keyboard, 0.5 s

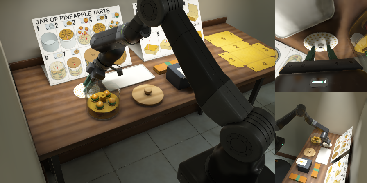R -200 718 914, -55 83 -10, 18 0 -98, 40. Base. Camera 739, 3 63 78, 100 -4 0

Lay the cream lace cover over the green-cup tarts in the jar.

> x21
